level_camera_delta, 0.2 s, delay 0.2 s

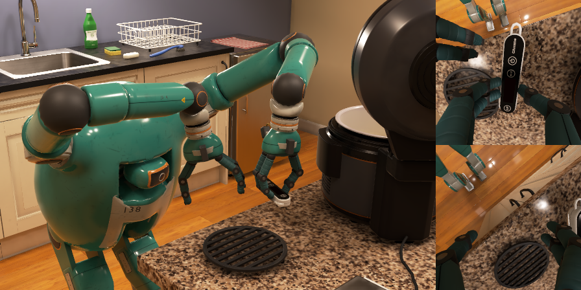R -8 572 1204, 21 98 2, 97 -21 11, 112, tips 0 -62 146, 12 71 144, -12 64 146. L 135 551 1175, -7 100 -4, 92 8 39, 25, tips 0 23 145, 12 -18 146, -12 -19 146. Camera 645, 0 35 94, 100 -1 0

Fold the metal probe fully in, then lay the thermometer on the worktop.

R447471469500500501494t500500500i500490503m500497501 L535522504500470500485t500467484i500522490m500524489
